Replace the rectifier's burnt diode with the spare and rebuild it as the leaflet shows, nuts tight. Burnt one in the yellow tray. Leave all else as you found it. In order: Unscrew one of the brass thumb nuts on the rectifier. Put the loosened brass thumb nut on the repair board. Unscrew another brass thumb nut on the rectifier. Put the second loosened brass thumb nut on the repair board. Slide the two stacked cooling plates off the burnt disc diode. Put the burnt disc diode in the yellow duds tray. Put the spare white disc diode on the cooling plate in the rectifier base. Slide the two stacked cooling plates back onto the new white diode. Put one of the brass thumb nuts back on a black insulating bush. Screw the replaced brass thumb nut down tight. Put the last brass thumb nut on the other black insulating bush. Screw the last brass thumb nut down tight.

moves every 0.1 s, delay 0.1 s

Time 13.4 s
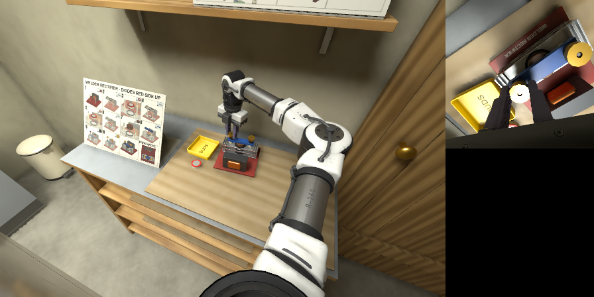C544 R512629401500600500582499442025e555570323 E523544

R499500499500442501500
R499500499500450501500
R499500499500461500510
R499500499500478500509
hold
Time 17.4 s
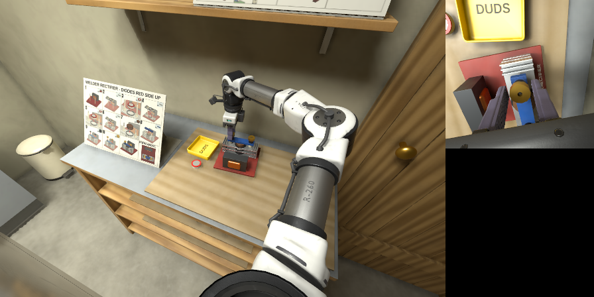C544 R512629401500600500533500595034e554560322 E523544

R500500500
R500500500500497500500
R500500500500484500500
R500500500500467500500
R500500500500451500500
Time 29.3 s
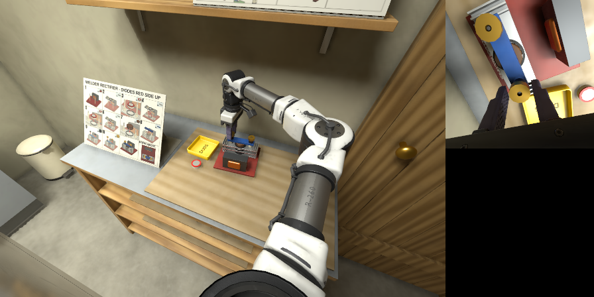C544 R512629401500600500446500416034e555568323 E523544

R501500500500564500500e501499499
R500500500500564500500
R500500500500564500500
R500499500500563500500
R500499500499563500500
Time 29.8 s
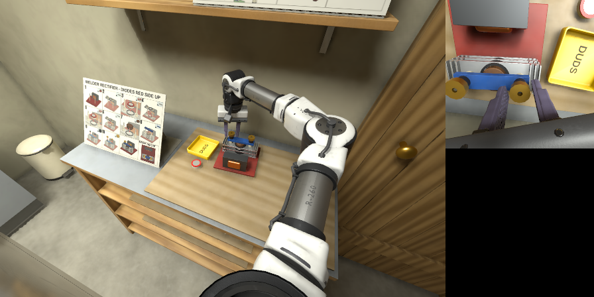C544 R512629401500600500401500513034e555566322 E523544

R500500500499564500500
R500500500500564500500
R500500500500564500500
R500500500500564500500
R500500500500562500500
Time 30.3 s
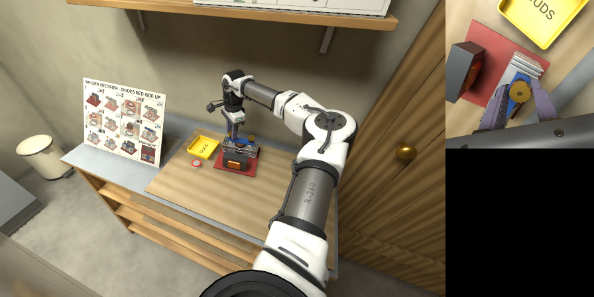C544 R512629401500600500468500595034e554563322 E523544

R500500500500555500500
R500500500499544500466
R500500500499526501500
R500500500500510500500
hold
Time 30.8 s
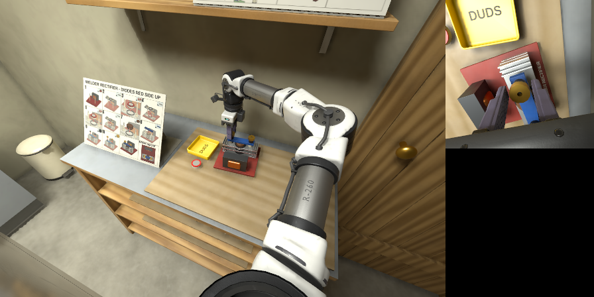C544 R512629401500600500541500591034e553560322 E523544

hold
hold
R500500500500497500500
R500500500500484500500
R500500500500468500500
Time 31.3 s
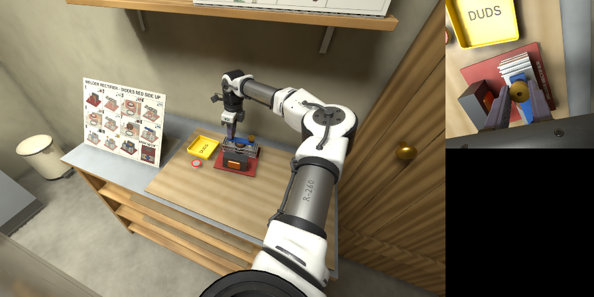C544 R512629401500600500538500593025e553560322 E523544

R500500500500452500500
R500500500500442500500
R500500500500437500500
R500500500500436500500
R500500500500436500500
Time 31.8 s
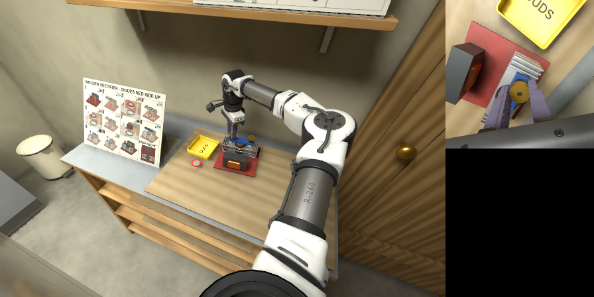C544 R512629401500600500449500586025e554562322 E523544

R500500500501437500500
R500500500501437500500
R500500500500436500500
R500500500500436500500
R500500500500436500500
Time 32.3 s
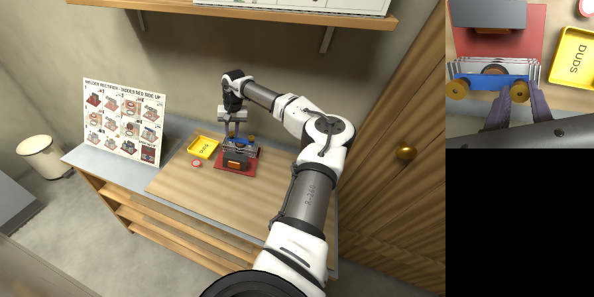C544 R512628401500600500400500493025e555565322 E523544

R500500500500436501500
R500500500500436501500
R500500500501436500500
R500500500500436500500
R500500500500436500500
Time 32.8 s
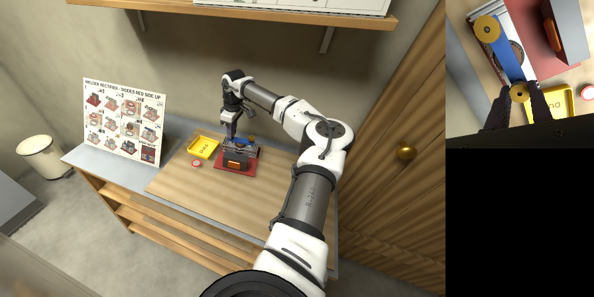C544 R512628401500600500463500407025e555568322 E523544

R500500500500437501500
R500500500500437500500
R500500500500436500500
R500500500500436501500
R500500500500436501500
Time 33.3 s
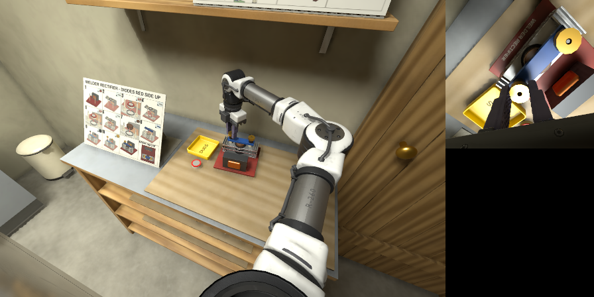C544 R512628401500600500567500426025e555570323 E523544

R500500500500436500500
R500500500501438500500
R500500500500445501500
R500500500500455500510
R500500500500473500509
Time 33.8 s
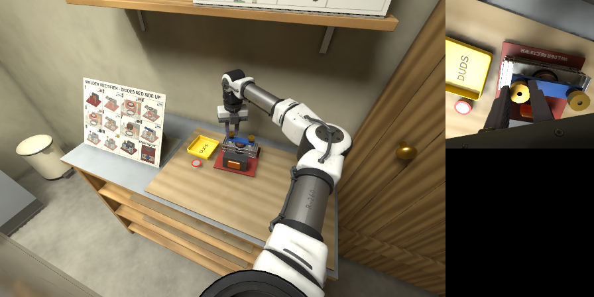C544 R512628401500600500598500520025e555571323 E523544

hold
hold
hold
hold
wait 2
R500500500500516500500
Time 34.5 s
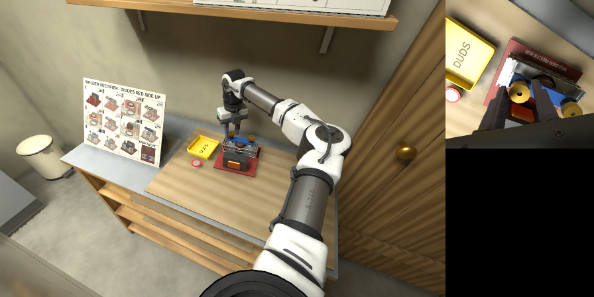C544 R512628401500600500593500536034e555571323 E523544

R500500500500534500500
R500500500500549500500
R500500500500558500500
R500500499500563500500
R500500499500564500500
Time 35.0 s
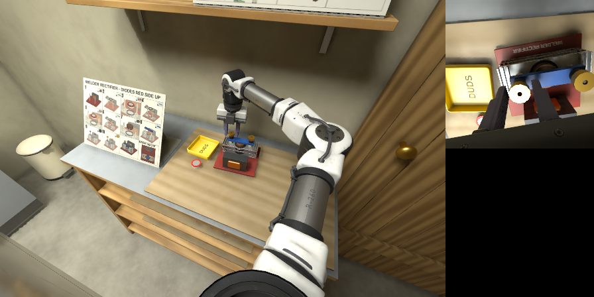C544 R512628401500600500593500464034e555571323 E523544

R500500500500563500500
R500500501500563500500
R499500500500564500500
R500500500500564500500
R500500500500564500500
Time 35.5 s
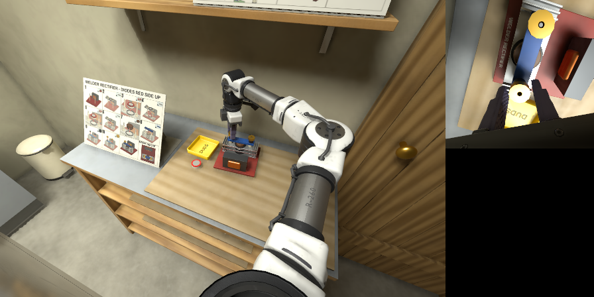C544 R512628401500600500509500400034e555569323 E523544

R500500500500564500500
R500500500500564501500
R500500500500563501500e501500500
R501500500500563500500
R500500500500564500500
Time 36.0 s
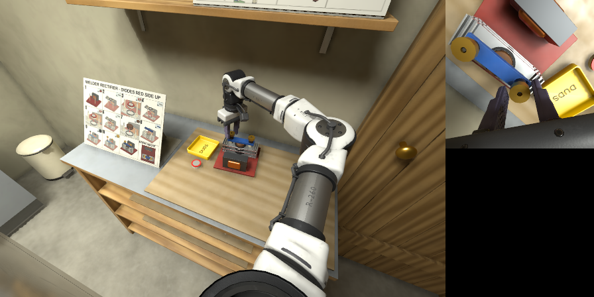C544 R512629401500600500415500448034e555567322 E523544

R500499500500564500500
R500499500499564500500
R500500500499563500500
R499501500499564500500
R500500500500564500500
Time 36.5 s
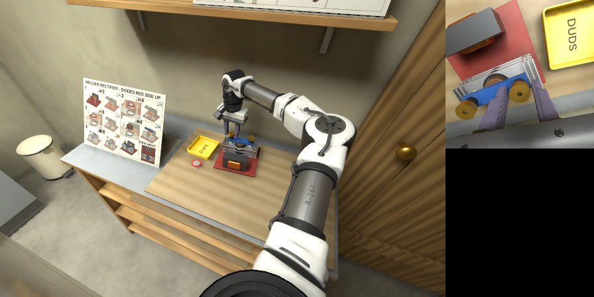C544 R512629401500600500416500554034e555565322 E523544

R500499500500564500500
R501500500500563500500
R500500500499562500500
R500500500500555500500
R500500500500545500466
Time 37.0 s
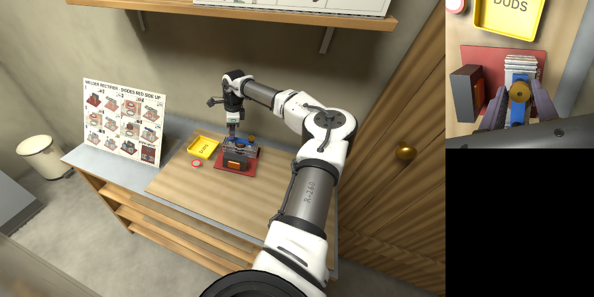C544 R512629401500600500510500599034e554562322 E523544

R500500500500526500500
R500500500500510500500
R500500500
hold
hold
R500500500500498500500
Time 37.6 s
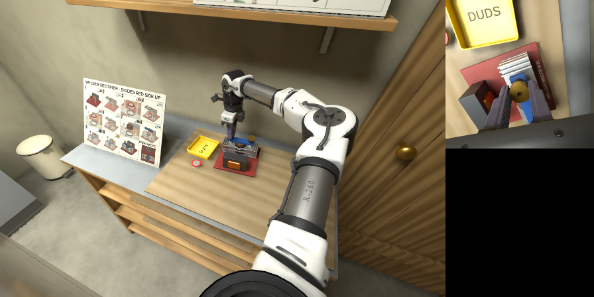C544 R512629401500600500541500591025e554560322 E523544

R500500500500486500500
R500500500500472500500
R500500500500456500500
R500500500500446500500
R500500500500441500500
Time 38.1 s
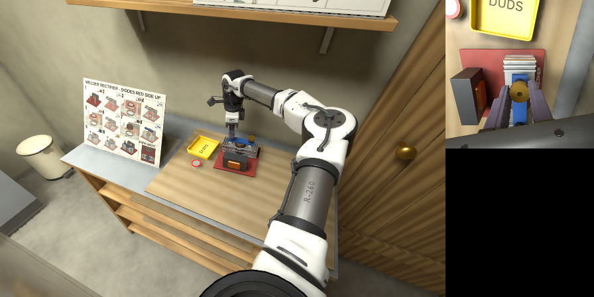C544 R512629401500600500496500600025e554561322 E523544

R500500500500440500500
R500500500500440500500
R500500500501440500500
R500500500501440500500
R500500500500440500500
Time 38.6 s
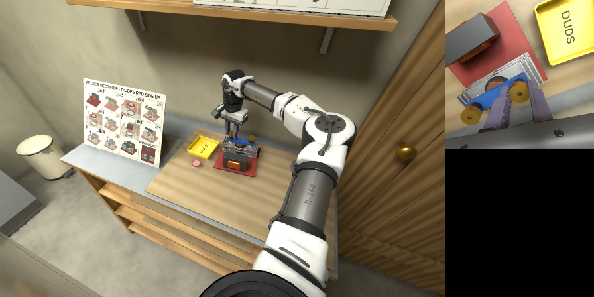C544 R512629401500600500412500547025e555564322 E523544

R500500500500440500500
R500500500501440500500
R500500500501440500500
R500500500500440500500
R500500500500439500500
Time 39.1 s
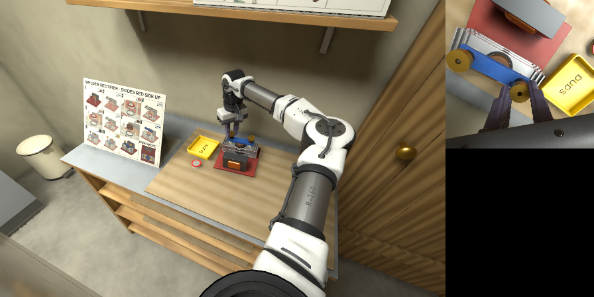C544 R512628401500600500415500447025e555567322 E523544

R500500500500439500500
R500500500500440501500
R500500500500440501500
R500500500501440500500
R500500500501440500500
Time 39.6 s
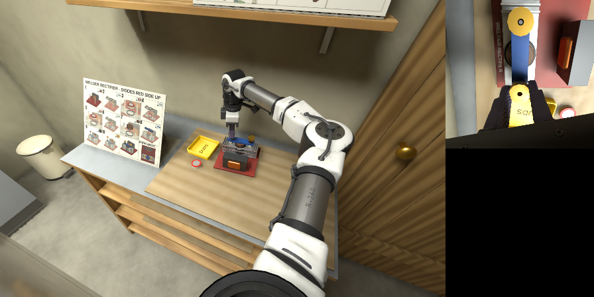C544 R512628401500600500505500400025e555569323 E523544

R499500500500440500500
R499500500500440500500
R500500500500440501500
R500500500500441501500
R500499499500449500500
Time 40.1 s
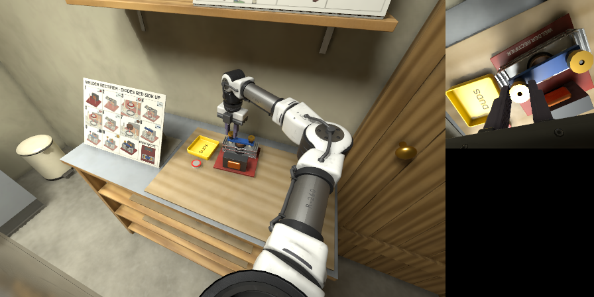C544 R512628401500600500589500455025e555570323 E523544

R500498500500460500500
R500498500500477500500
R499499500500491500500
hold
R500500500
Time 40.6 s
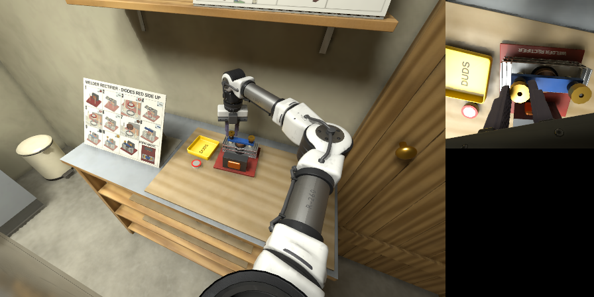C544 R512628401500600500600500501025e555571323 E523544

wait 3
R500500499
hold
hold
R500488499500502500500
R500477498500506500500
R498467493500519500500
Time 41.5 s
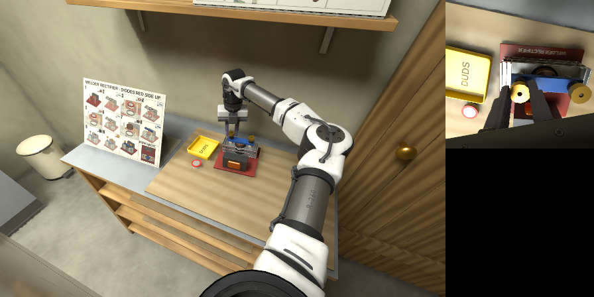C544 R512627401500600500600500500025e556570322 E523544

R495468484500533500500
R489478471499543500500
R485491459499548500500
R483503452499550501500
R483510451499550501500
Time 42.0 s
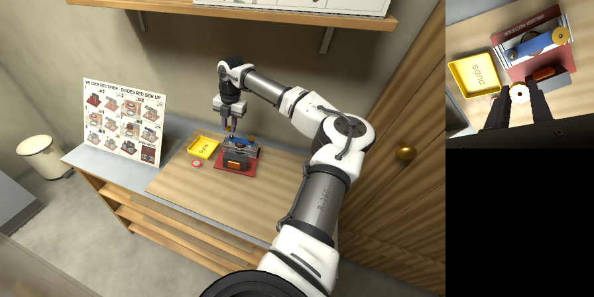C544 R508615390501600500584500446025e561562318 E523544

R484517453499550501500
R484523457499551500500
R486530463499551500500
R489535470499551500500e508509495
R492541477500550500500e506514498
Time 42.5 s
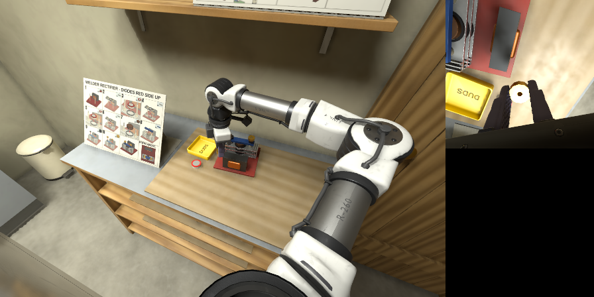C544 R500624368500600500511500401025e569560310 E523544

R494545483500549500500e504514500
R497547490500543500500
R499545495500534500500
R500534499500520500500
R500521500
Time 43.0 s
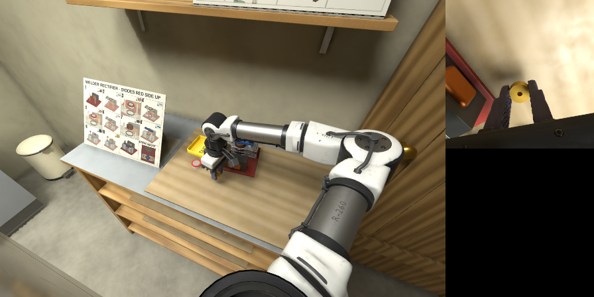C544 R498646360500600500438500421025e570567311 E523544

R499509500
hold
R500502500
hold
R500502500500500500513
hold
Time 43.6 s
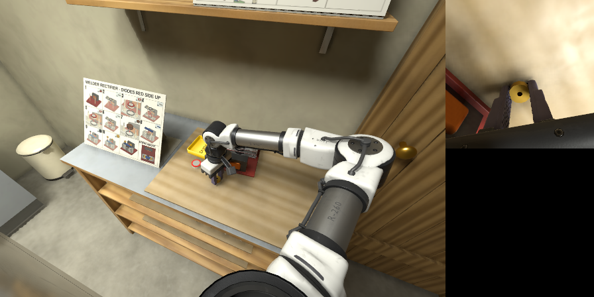C544 R497651361500600500433500426025e570570312 E523544

hold
hold
hold
hold
R500487500500501500500
R500473501500505500504
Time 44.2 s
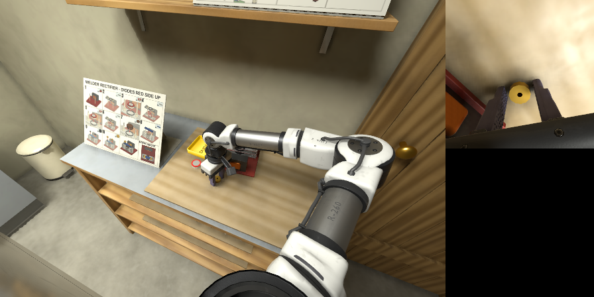C544 R497652360500600500433500426038e570570312 E523544

R504460504500520500500
R508457508500537500500
R515459515499551500500
R520465521499558501500
R528472528500561500500
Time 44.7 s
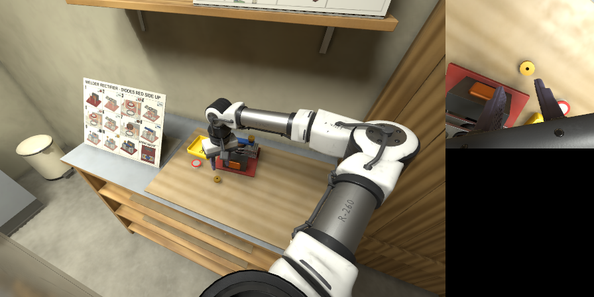C544 R502632365500600500404500473042e570560309 E523544

R533477533500562500500
R537484537500562500500
R539489539500562500500
R540494540500562499500
R539497539500560500500
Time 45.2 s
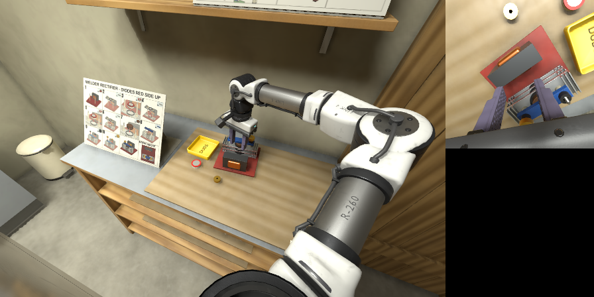C544 R520623382500600500431500573042e569553307 E523544

R533500533500549500500
R526501526500536500500
R514500515500520499500
hold
R500500500
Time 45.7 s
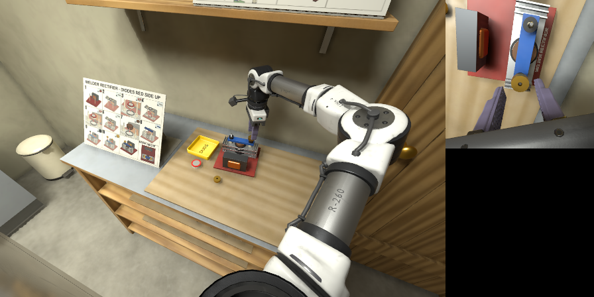C544 R533623395500600499491500600042e565553312 E523544

hold
hold
hold
R500508500
R500516500
R500518500
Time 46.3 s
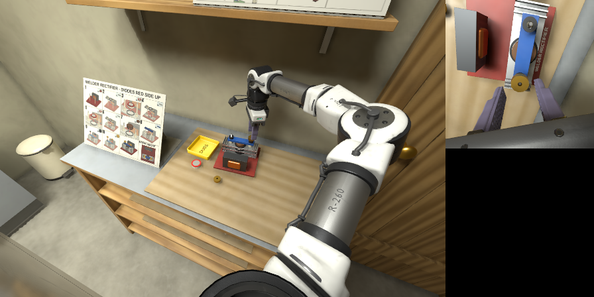C544 R533623395500600500490500600042e565553312 E523544

R500513501
R499507500
hold
hold
R501500500500500500460
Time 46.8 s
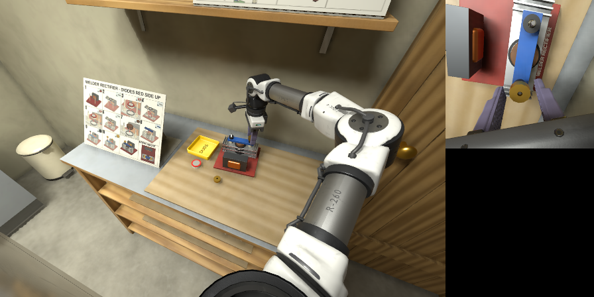C544 R532629395500600500490500600042e565556313 E523544

R500500500500500500460
R500500500500500500460
hold
R500500500500500500471
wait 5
R500500500500486500500
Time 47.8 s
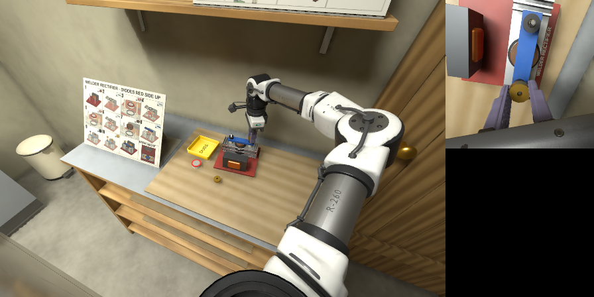C544 R532629395500600500490500600025e565556313 E523544

R500500500500469500500
R500500500500453500500
R500500500500444500500
R500500500500440500500
R500500499500438500500
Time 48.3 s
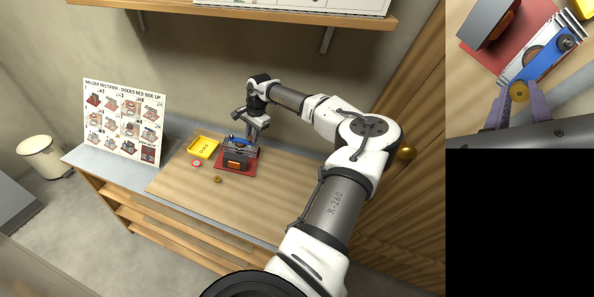C544 R532629395500600500430500571025e566559313 E523544

R500500499500438500500
R500500499500438500500
R500500499501438500500
R500500499501438500500
R500500499500438500500
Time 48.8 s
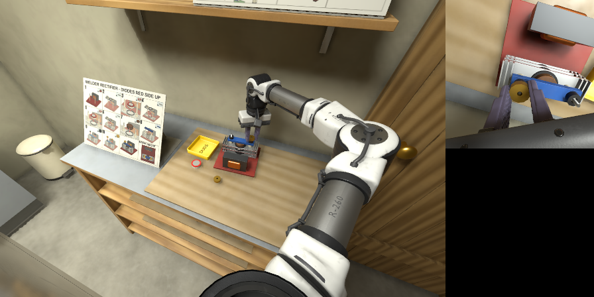C544 R532629395500600500404500471025e567563313 E523544

R500500499500438500500
R500500499500438500500
R501500499500438500500
R501500499500438500500
R501500499500438500500
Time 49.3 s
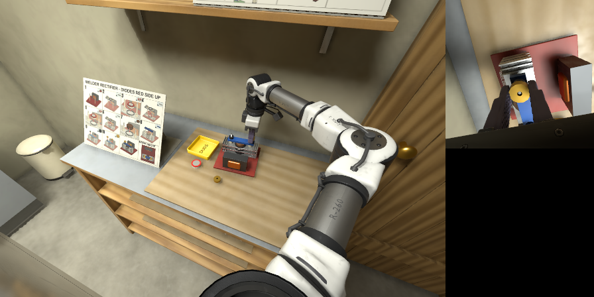C544 R532629395500600500481500402025e568566313 E523544

R501500499500438500500
R500500500500438500500
R500500500501438500500
R500500500501438500500
R501500500500438500500
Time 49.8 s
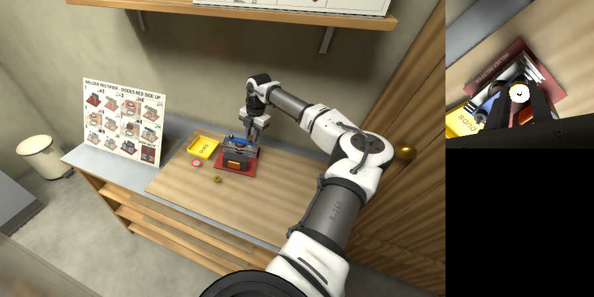C544 R532629395500600500578500438025e568569313 E523544

R501500500500440500500
R500500500500448501500
R500500500500459501510
R500500500500476500509
hold
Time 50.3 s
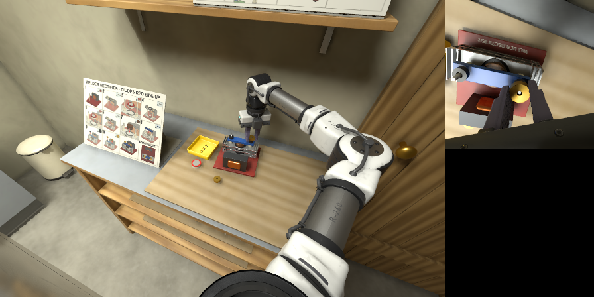C544 R532629395500600500598500521025e568570313 E523544

R500500500500498501500
hold
hold
hold
hold
R500500500500517500500
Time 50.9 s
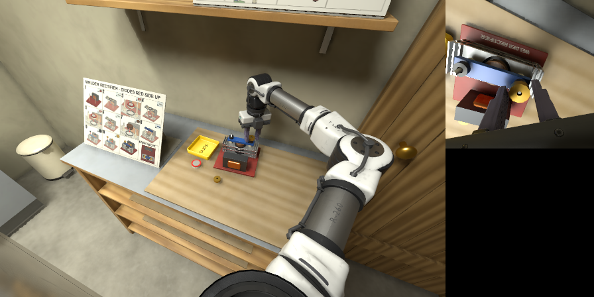C544 R532629395500600500597500525034e569571313 E523544

R500500500500534500500
R500500500500550500500
R500500500500558500500
R500500500500562500500
R500500500499563500500
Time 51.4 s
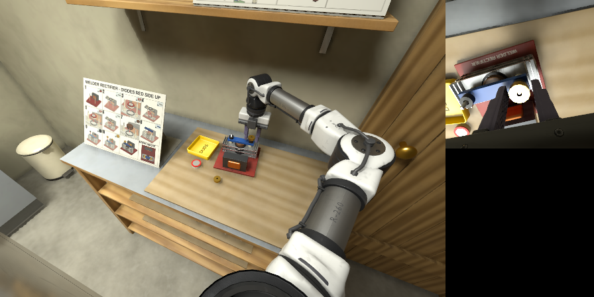C544 R533629395500600500589500454034e569569313 E523544

R500500500499564500500
R500500500500564500500
R500500500500564500500
R500500500500564500500
R500500500500564500500
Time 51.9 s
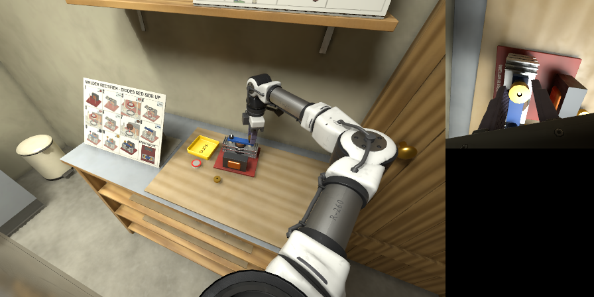C544 R532629395500600500498500400034e568567313 E523544

R500500500500563500500
R500500500500563500500
R500499500500564500500
R500500500500564500500
R500500500500564501500
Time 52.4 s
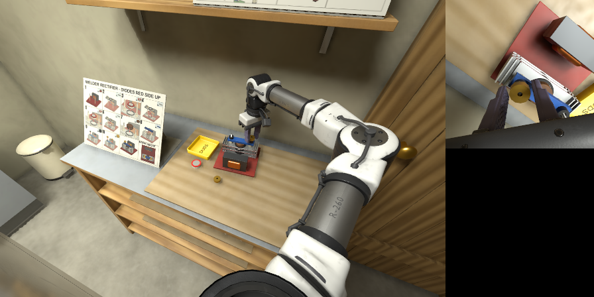C544 R533629395500600500409500458034e568564313 E523544

R500500500500564501500
R501500500499564500500
R500500500499563500500
R499500500500563500500
R500499500500564500500
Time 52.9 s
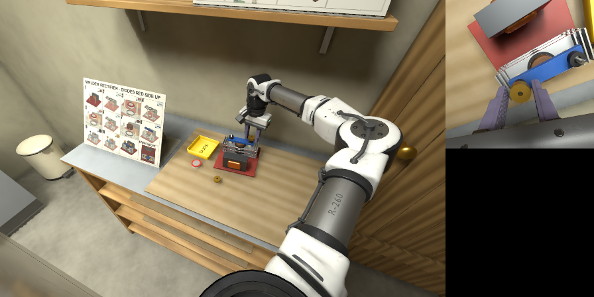C544 R533629395500600500422500563034e567560313 E523544

R500499500500564500500
R500500500499564500500
R499500500499562500500
R500500500500555500500
R501500500500544500466e499496499
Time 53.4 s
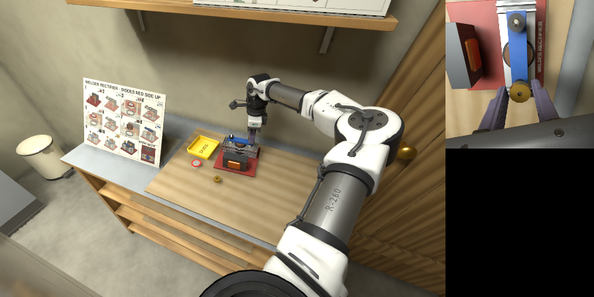C544 R532629395500600500521500598034e565555313 E523544

R500500500500526500500
R500500500
R500500500500502500500
hold
hold
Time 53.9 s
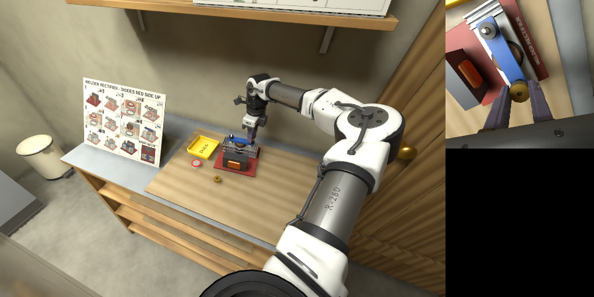C544 R532629395500600500551500586025e564554312 E523544

R500500500500497500500
R500500500500483500500
R500500500500467500500
R500500500500452500500
R500500500500442500500
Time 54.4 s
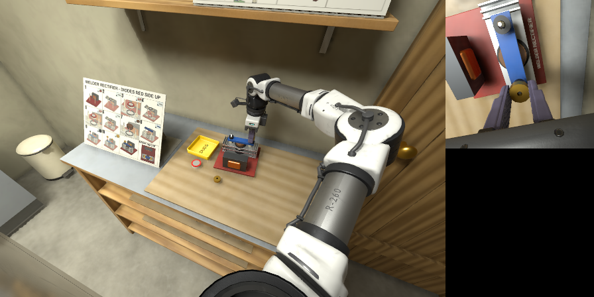C544 R532629395500600500523500597025e565555313 E523544

R500500500500437500500
R500500500500436500500
R500500500500437500500
R500500500501437500500
R500500500501436500500
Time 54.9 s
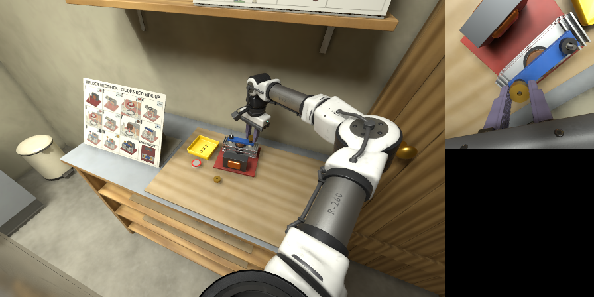C544 R532629395500600500424500565025e566560313 E523544

R500500500500436500500
R500500500500436500500
R500500499500436501500
R500500499500436501500
R500500499500436500500
